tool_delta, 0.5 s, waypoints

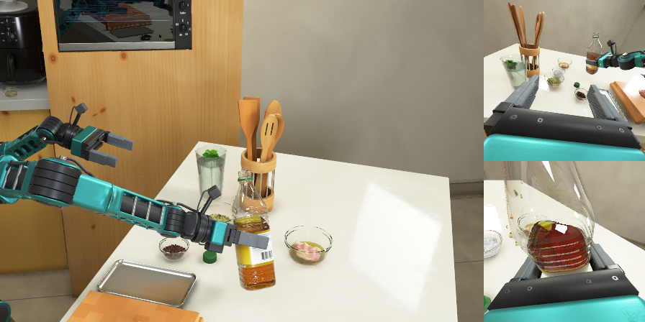R 58 833 1213, 92 34 20, 34 -43 -84, 77. L -301 764 1506, 95 17 -26, -26 0 -97, 94. Camera 1877, 1 46 89, 100 -3 0

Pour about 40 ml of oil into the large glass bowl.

R509525548463482495491 L501500499500500500500
